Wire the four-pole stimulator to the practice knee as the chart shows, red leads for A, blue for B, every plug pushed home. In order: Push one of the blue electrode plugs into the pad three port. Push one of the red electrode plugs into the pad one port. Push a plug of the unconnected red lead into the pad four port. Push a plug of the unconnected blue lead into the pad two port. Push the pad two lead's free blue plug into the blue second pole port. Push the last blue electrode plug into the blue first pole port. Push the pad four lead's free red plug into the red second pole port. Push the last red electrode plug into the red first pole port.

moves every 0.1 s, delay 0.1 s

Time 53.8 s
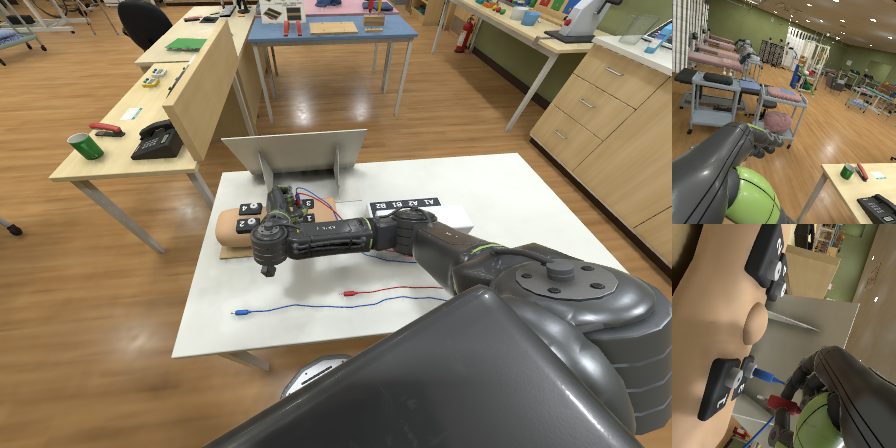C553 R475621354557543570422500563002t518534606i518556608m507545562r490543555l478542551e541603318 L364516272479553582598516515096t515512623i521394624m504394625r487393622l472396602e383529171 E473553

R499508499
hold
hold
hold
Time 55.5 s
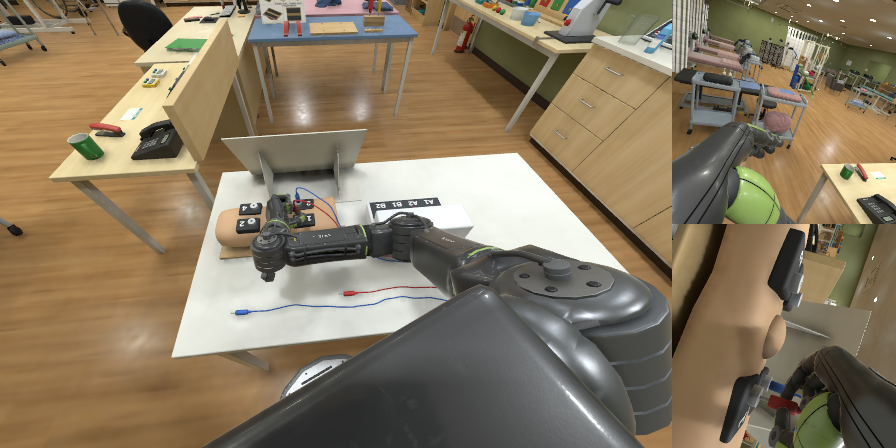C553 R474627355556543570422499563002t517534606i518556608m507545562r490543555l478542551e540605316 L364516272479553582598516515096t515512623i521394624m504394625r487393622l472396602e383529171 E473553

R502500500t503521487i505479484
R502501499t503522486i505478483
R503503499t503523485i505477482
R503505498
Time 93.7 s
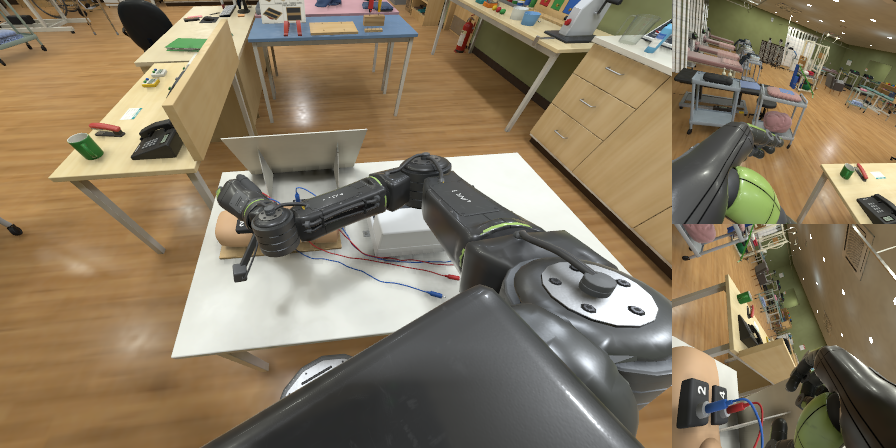C553 R449603340488575565420454539019t517524607i517570607m506544574r490541565l479539560e544581332 L364516272479553582598516515096t515512623i521394624m504394625r487393622l472396602e383529171 E473553

R505494498496504505500
hold
hold
R501499500500500500500
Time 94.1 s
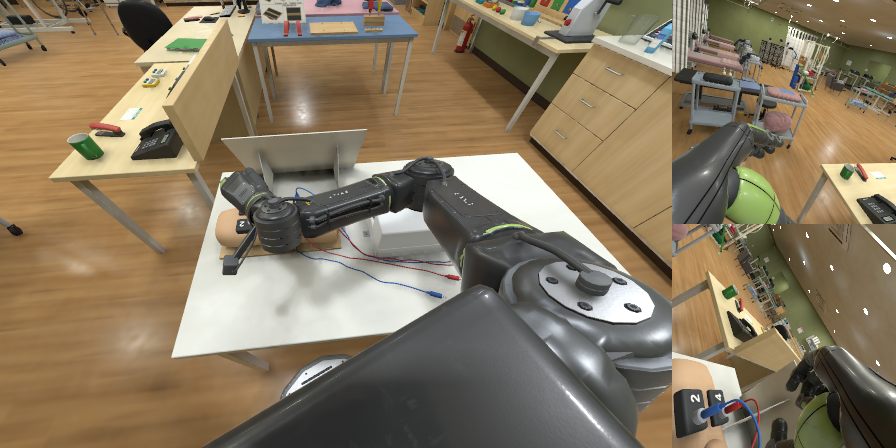C553 R450601339487578562426451546019t517524607i517570607m506544574r490541565l479539560e545581332 L364516272479553582598516515096t515512623i521394624m504394625r487393622l472396602e383529171 E473553

hold
hold
B500497497
B501491492
R503499500 B501484487
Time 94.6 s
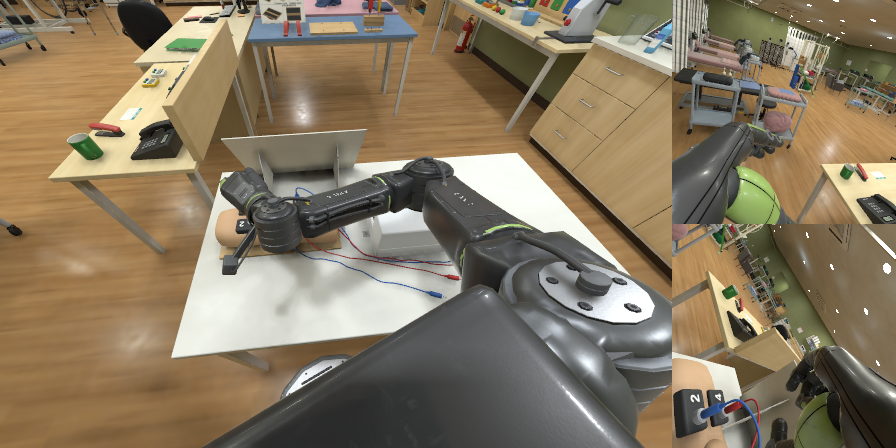C553 R451601340487578562426451546019t517524607i517570607m506544574r490541565l479539560e547581332 L364516272479553582598516515096t515512623i521394624m504394625r487393622l472396602e384529172 E473553

B501478482
B501471476
B501465471
B501460466
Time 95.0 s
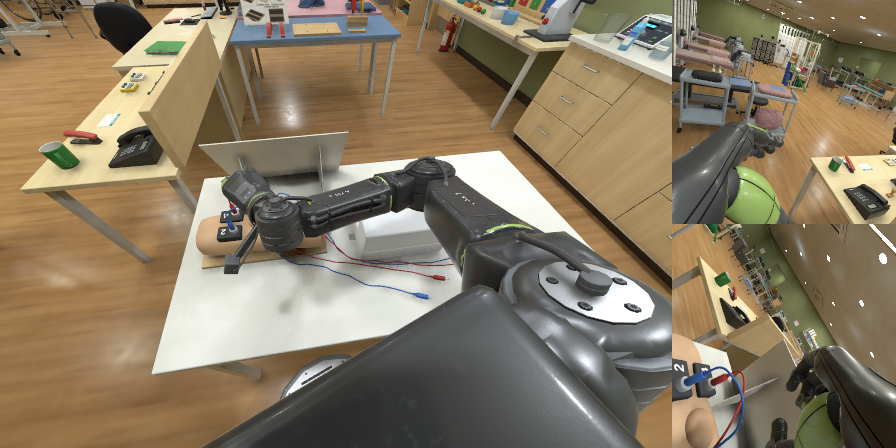C553 R451601340487578562426451546019t517524607i517570607m506544574r490541565l479539560e549581333 L365516273479553582598516515096t515512623i521394624m504394625r487393622l472396602e385528173 E473553

B502455462
B502449458
B501445454
B501441450
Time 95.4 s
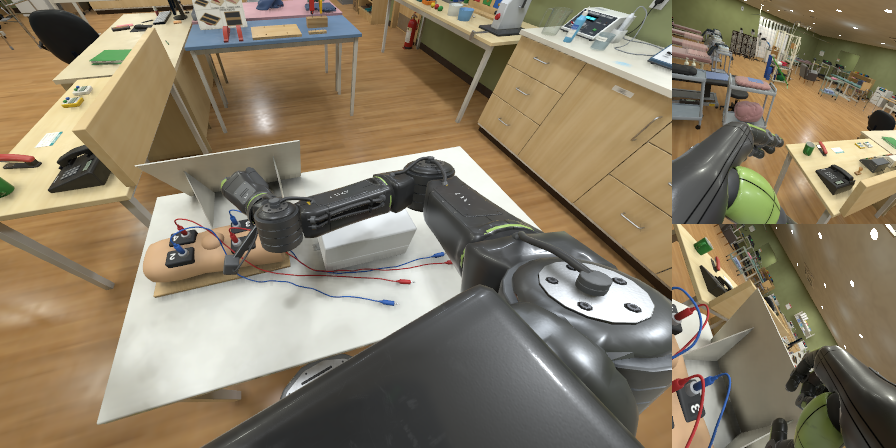C553 R451601340487578562426451546019t517524607i517570607m506544574r490541565l479539560e546581332 L364516273479553582598516515096t515512623i521394624m504394625r487393622l472396602e384529171 E473553

B501437447
B501434445
B501432443
B501430441
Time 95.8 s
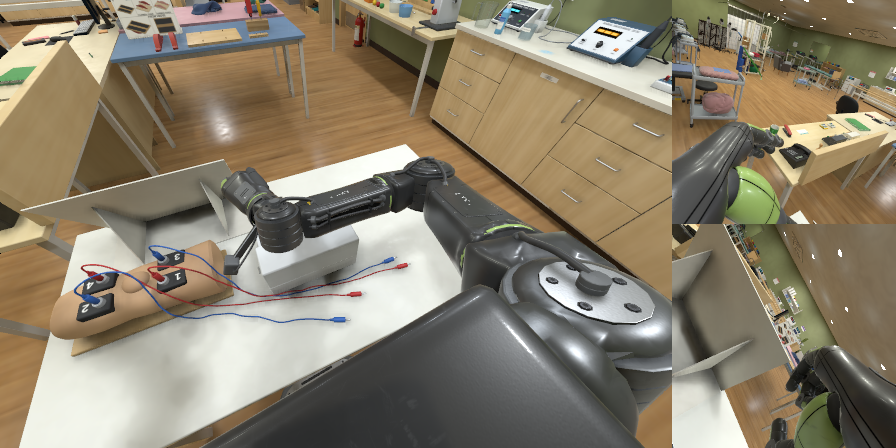C553 R451601339487578561426451546019t517524607i517570607m506544574r490541565l479539560e546581331 L364516272479553582598516515096t515512623i521394624m504394625r487393622l472396602e384529170 E473553

B500429440
B500428440
B501428439
B501428439
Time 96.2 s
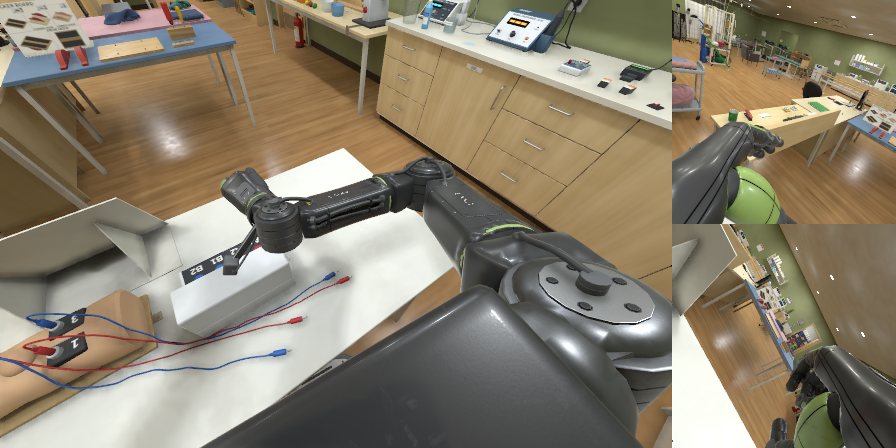C553 R451601339487578561426451546019t517524607i517570607m506544574r490541565l479539560e551581332 L364516272479553582598516515096t515512623i521394624m504394625r487393622l472396602e386529175 E473553

B500429441
B500431443
B501434444
B501437446
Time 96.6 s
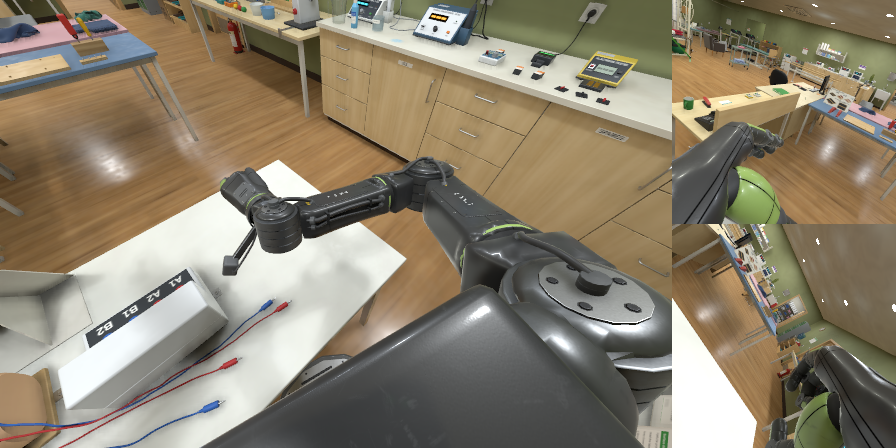C553 R450601339487578561426451546019t517524607i517570607m506544574r490541565l479539560e545581331 L364516272479553582598516515096t515512623i521394624m504394625r487393622l472396602e383529170 E473553

B501440449
B501443453
B501448457
B501453461
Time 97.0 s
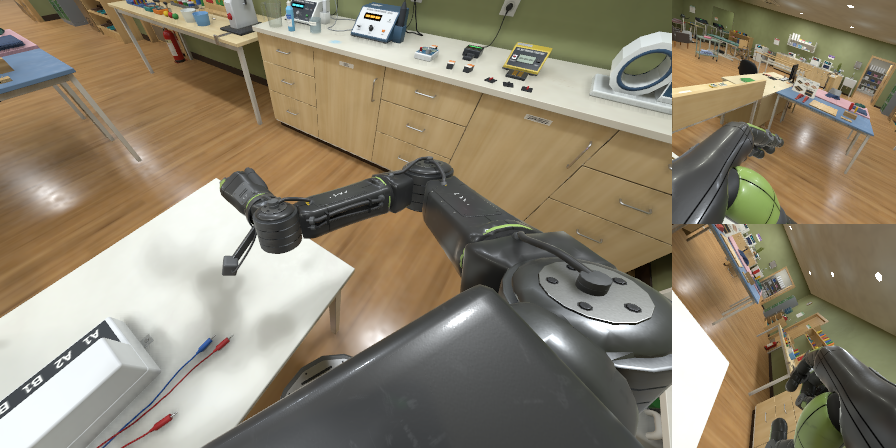C553 R450601339487578561426451546019t517524607i517570607m506544574r490541565l479539560e548581332 L364515272479553582598516515096t515512623i521394624m504394625r487393622l472396602e384530173 E473553

B502459464
B502464469
B501470475
B501476480
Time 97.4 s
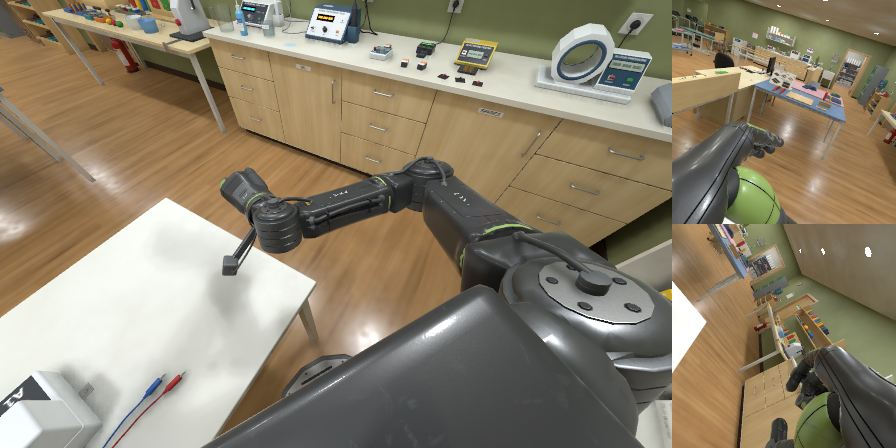C553 R450601339486578561426451546019t517524607i517570607m506544574r490541565l479539560e544581331 L364515272478553582598516515096t515512623i521394624m504394625r487393622l472396602e382529170 E473553

B501482485
B501489491
B500495496
hold
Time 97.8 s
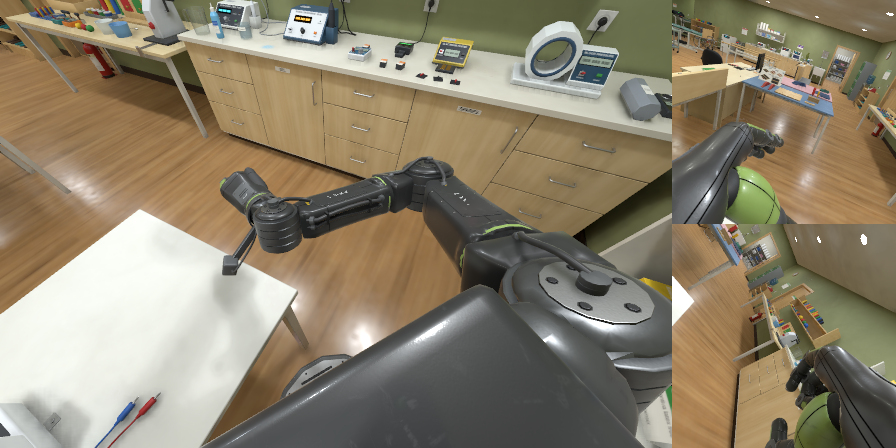C553 R450601339486578561426451546019t517524607i517570607m506544574r490541565l479539560e544581331 L364515272478553582598516515096t515512623i521394624m504394625r487393622l472396602e382529170 E473553

hold
hold
hold
hold
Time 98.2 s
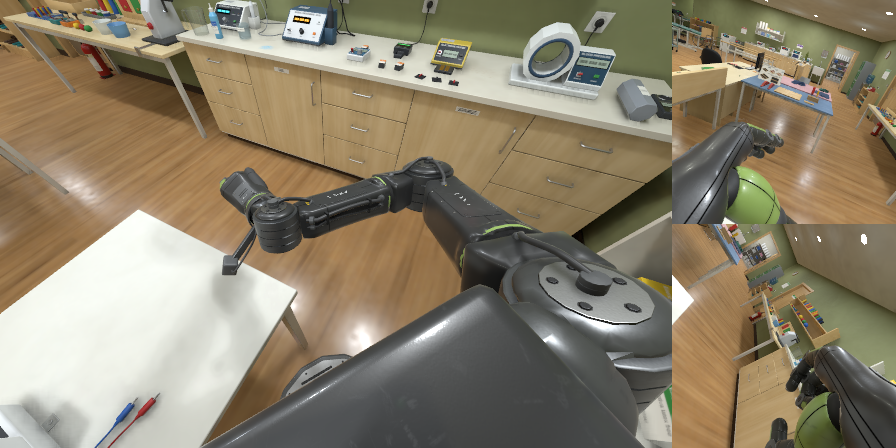C553 R450601339487578562426451546019t517524607i517570607m506544574r490541565l479539560e545581332 L364516272479553582598516515096t515512623i521394624m504394625r487393622l472396602e383529171 E473553

hold
hold
hold
E501500
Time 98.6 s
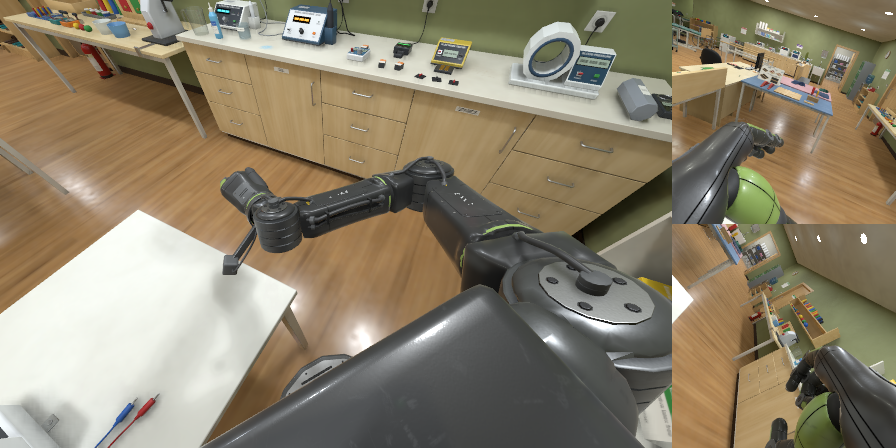C553 R450601339487578562426451546019t517524607i517570607m506544574r490541565l479539560e545581331 L364515272479553582598516515096t515512623i521394624m504394625r487393622l472396602e383529171 E473553

E513500
R502499500 E538499
E570499
E602498
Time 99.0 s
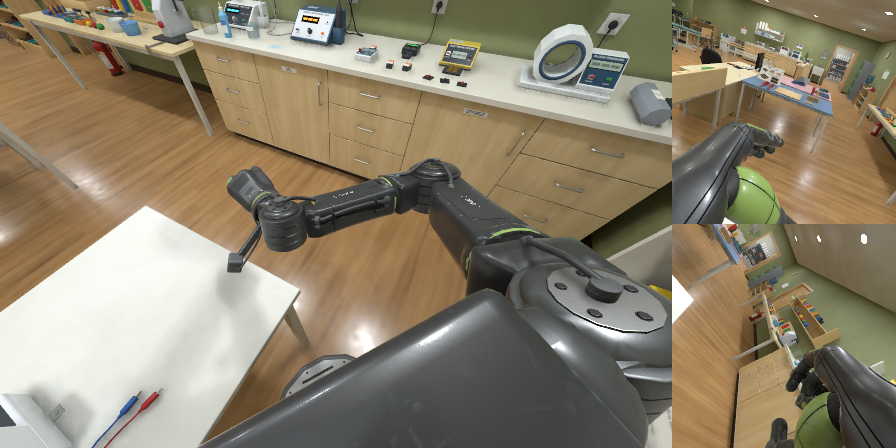C553 R460601343492578562430451552019t517524607i517570607m506544574r490541565l479539560e554581327 L368516284486553583598516507096t515512623i521394624m504394625r487393622l472396602e378529181 E478553

E628498
E645498
E651498
E645498
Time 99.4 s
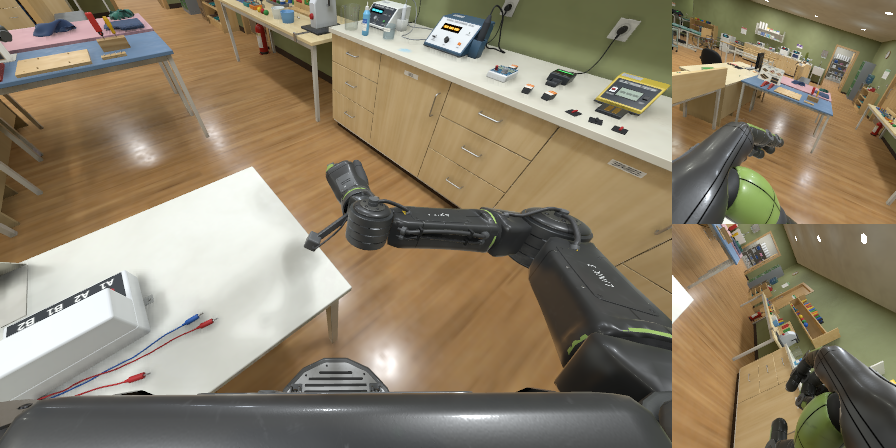C553 R525601347526578558467451581019t517524607i517570607m506544574r490541565l479539560e597582285 L416516344531553579588516455096t515512623i521394624m504394625r487393622l472396602e371529251 E509552

E629498
E602499
E569499
hold
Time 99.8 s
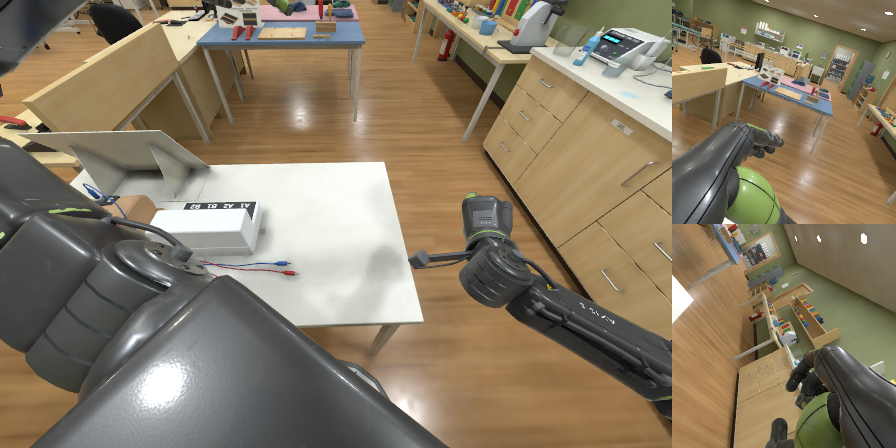C552 R582601317551578536513451586019t517524607i517570607m506544574r490541565l479539560e612582227 L487516371567553552552516416096t515512623i521394624m504394625r487393622l472396602e400530313 E540552

hold
hold
hold
hold
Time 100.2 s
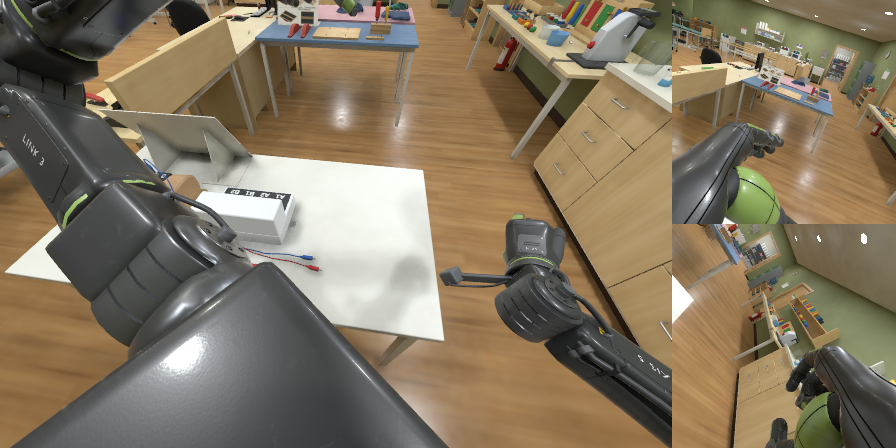C552 R589601310554578532521451585019t517524607i517570607m506544574r490541565l479539560e611582217 L499516371571553546544516412096t515512623i521394624m504394625r487393622l472396602e408530322 E545552

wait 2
Lm500501500
Li498500500m500515500r500508501l500501501
Li496500500m500547485r500538496l502520507
Li495500500m501555465r502563471l505552498
Lm502541453r502553450l507562471
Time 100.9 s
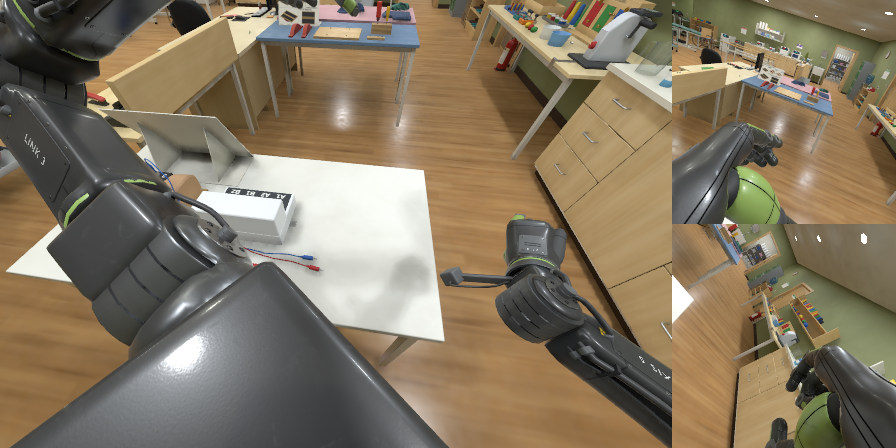C552 R590601310554578532521451585019t517524607i517570607m506544574r490541565l479539560e611582217 L499516371571553545544516412080t515512623i517394624m504439610r487434616l474420609e408530322 E545552

Li498500500m502517465r502526452l505541452
Lm501505483r501505473l502514462
Ll500500483
hold
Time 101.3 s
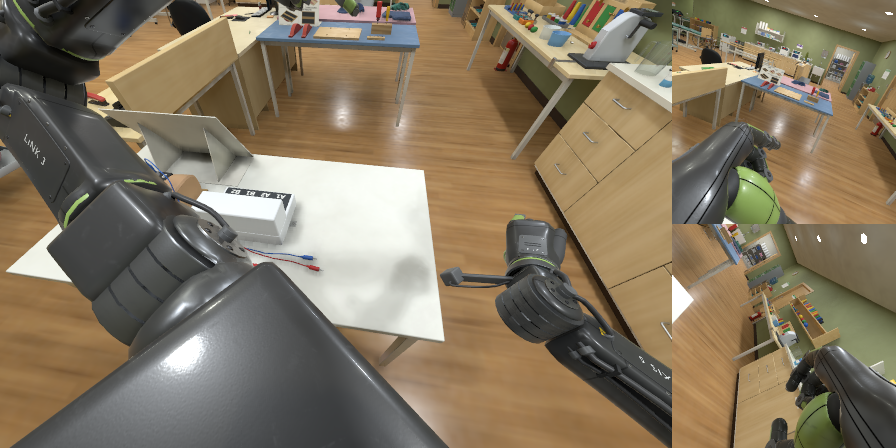C552 R590601310554578532521451585019t517524607i517570607m506544574r490541565l479539560e611582217 L499516371571553545544516412072t515512623i516395624m506456576r490460568l478462563e408530322 E545552

L501503498499501500500t500489501i500511501m500500499r500499499l501499498
L503510498497503500500
L504521498494505500500t500487500i500513500
L504531498492508501500t500490496i499513489l500500499
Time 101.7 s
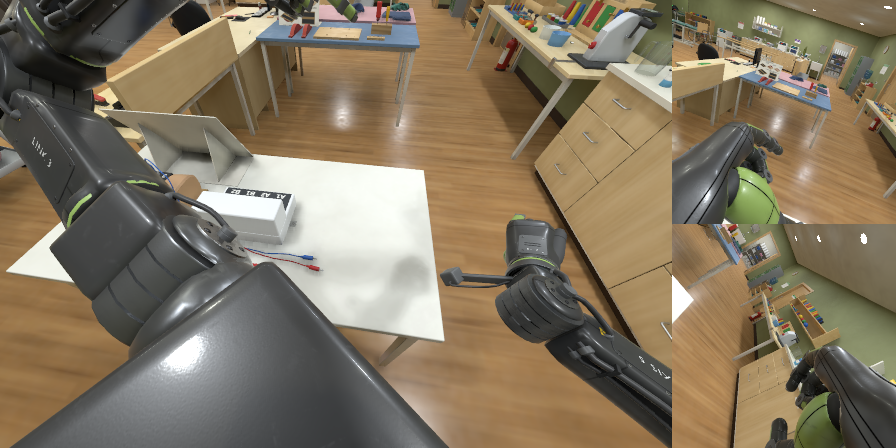C552 R589601310554578532521451585019t517524607i517570607m506544574r490541565l479539560e611582217 L500519371573555542542513410056t515502624i516405625m506456574r490460566l479461560e408532323 E545552

L503538496492510502500t500488490i500514484
L500540494493510503500t501488484i501511485e527579526
L497541492494510503500t501490486i502510492e528576514
L492542491495509504500t501489491i501508497e524568501
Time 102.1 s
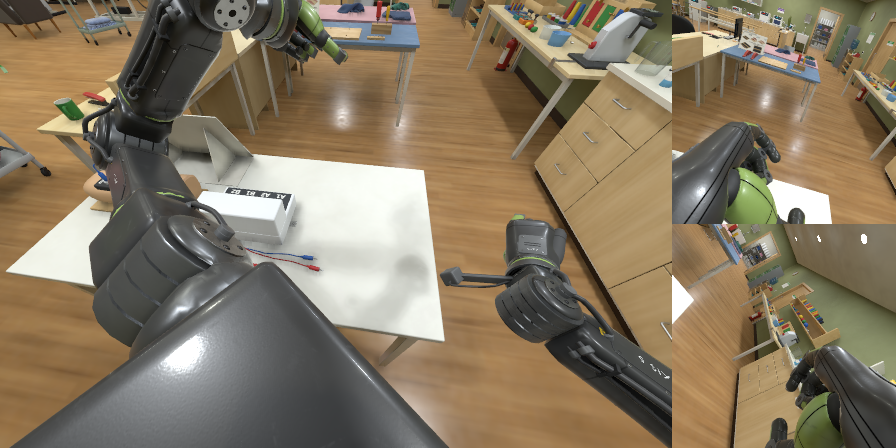C552 R589601309554578532521451585019t517524607i517570607m506544574r490541565l479539560e611582217 L500539369576561522526503404030t517485609i516424608m506456574r490460566l479461560e418566333 E545552

L489541489496509505500t499496498i500502499r500500499
L486541488497508506500t500488497i501510497m500500497r500500497l500499498
L482542488497508507500t500497500i500502500m500501500r500501500l501500500e498543474
L480542488498508507500m500500501r500500501l500500501e493537468
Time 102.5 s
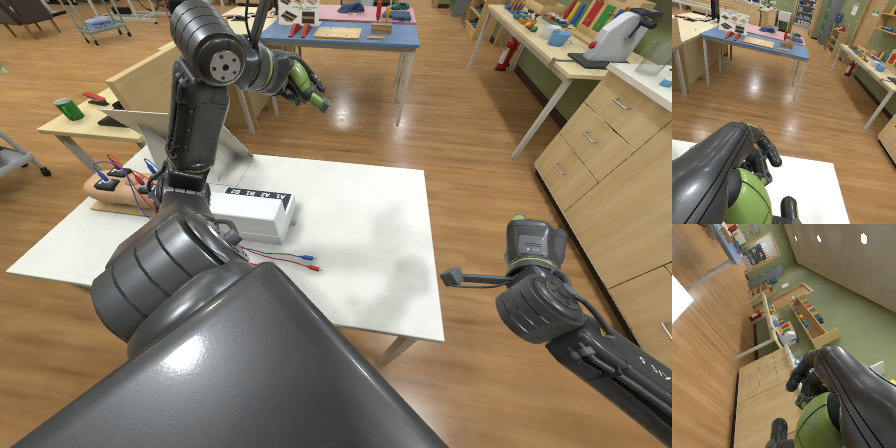C552 R589601309554578532521451585019t517524607i517570607m506544574r490541565l479539560e611582217 L494557364573568509513499401015t516475606i517433606m506457573r490460565l479461558e423590326 E545552

L478542487499508508500i500499501e490533464
L477541487499507508500i500499500e488528461
L476540486499507509500i500499500
L474539486499507509500
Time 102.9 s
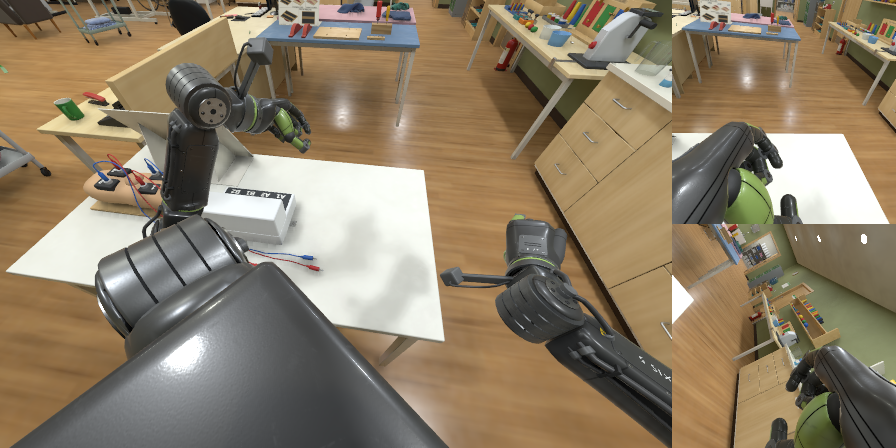C552 R589601309554578532521451585019t517524607i517570607m506544574r490541565l479539560e611582217 L485574360566575502504499400018t517477607i517431607m506456574r490460566l478461560e419601314 E545552

L473539486499507509500
L472539485498508509500
L471538484498509509500
L469538484498509509500
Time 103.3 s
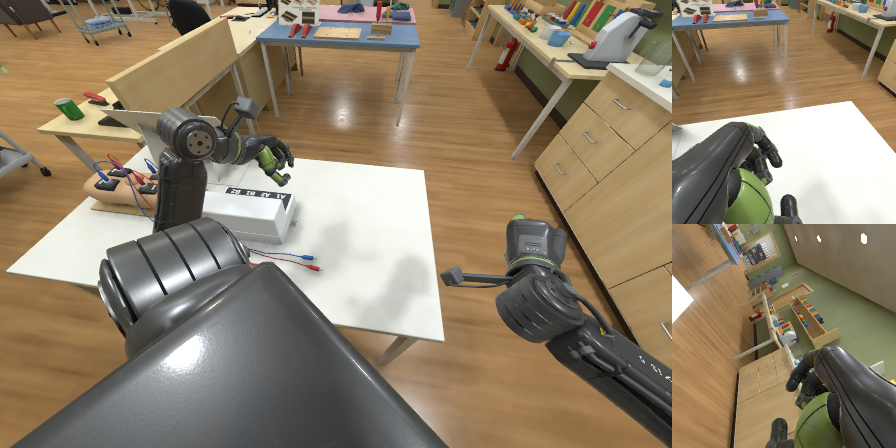C552 R590601310554578532521451585019t517524607i517570607m506544574r490541565l479539560e611582217 L471594353554584492491496400019t517477607i517430607m506456575r490460566l478461560e418613292 E545552

L468537483498509508500
L468537482497509507500
L467537482497510506500
L466536482498510505500
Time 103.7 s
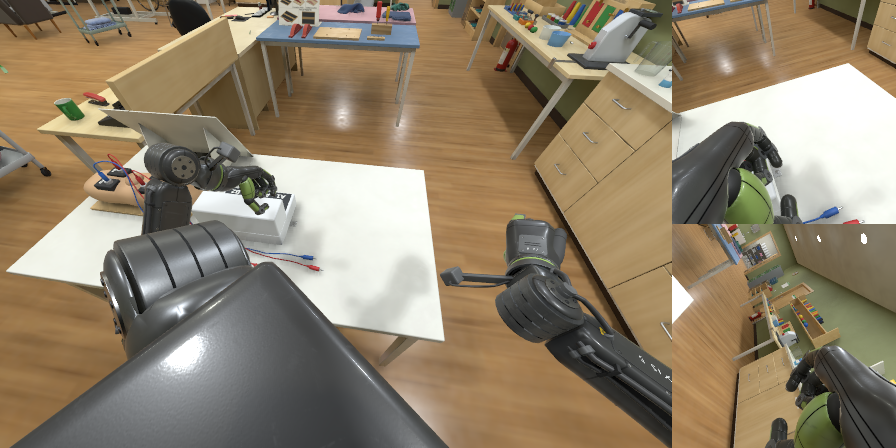C552 R590601310554578532521451585019t517524607i517570607m506544574r490541565l479539560e611582218 L459609347544588483480492402019t517477607i517430607m506456575r490460566l478461560e417615278 E545552

L464536482498510504500
L463536482498510502500
L463536481499510500500
L463536481500510499500
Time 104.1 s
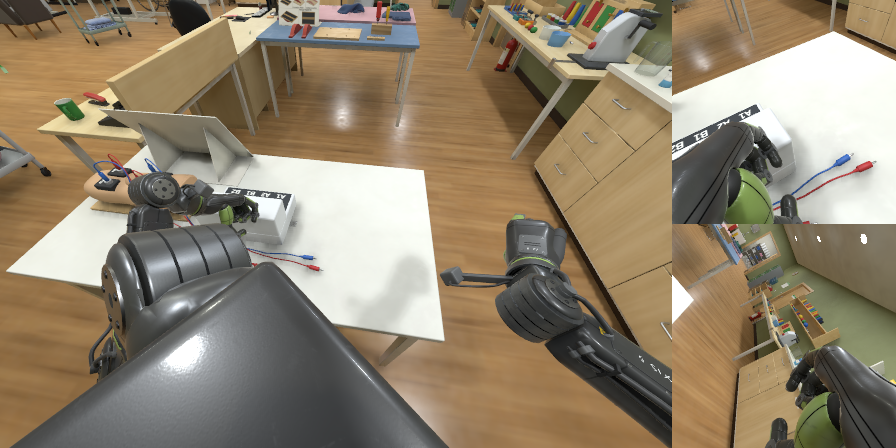C552 R590601310554578532521451585019t517524607i517570607m506544574r490541565l479539560e611582218 L443625340538589475466488407019t517477607i517430607m506456575r490460566l478461560e416614264 E545552

L462536481501509497500
L462537481501507495500e503499488
L463536482502505494500e503501492
L466534483504504494500e501500496
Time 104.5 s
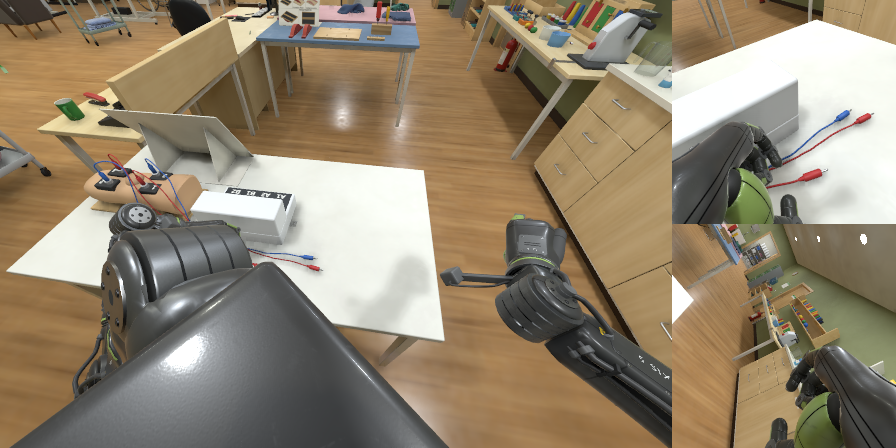C552 R590601310554578532521451585019t517524607i517570607m506544574r490541565l479539560e611582218 L426642332540587471455491411019t517477607i517430607m506456575r490460566l478461560e416613256 E545552

L472529485504503495500
L480521489503501496500
L488513493502500497500
hold
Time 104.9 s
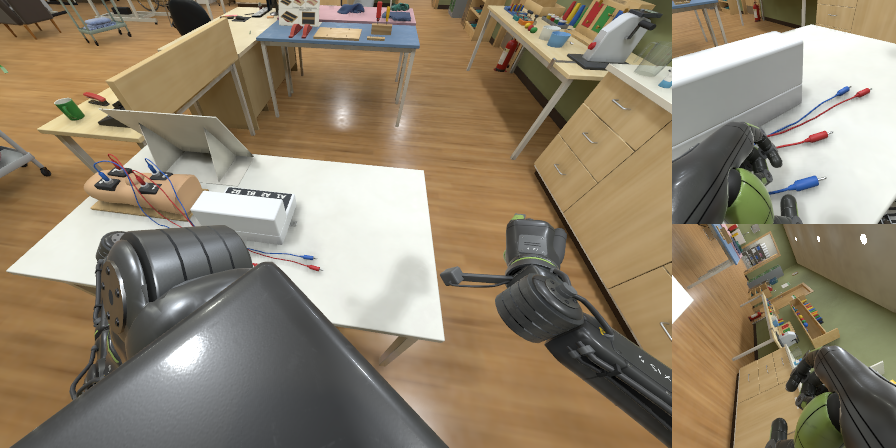C552 R590601310555578532521451585019t517524607i517570607m506544574r490541565l479539560e611582218 L415654327547585474452500412019t517477607i517430607m506456575r490460566l478461560e417613255 E545552

hold
hold
hold
hold
hold
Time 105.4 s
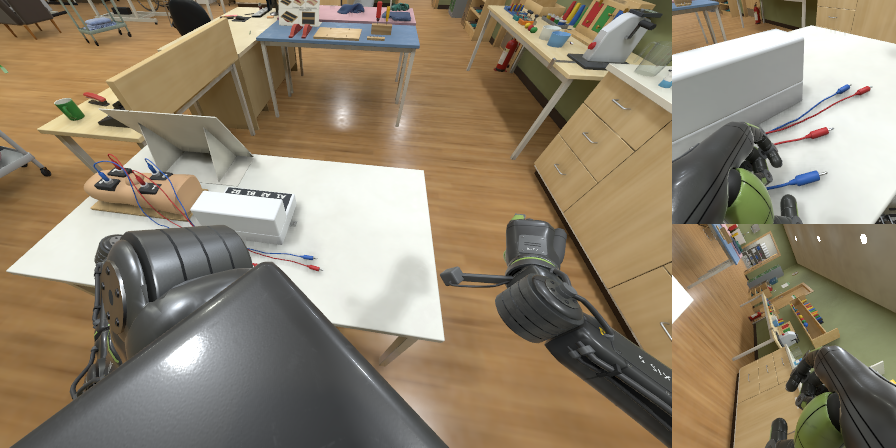C552 R590601310555578532521451585019t517524607i517570607m506544574r490541565l479539560e611582218 L415654326547585474452500412019t517477607i517430607m506456575r490460566l478461560e417613255 E545552

L500498499
hold
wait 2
L507504500500502500500
L514510500500503500500
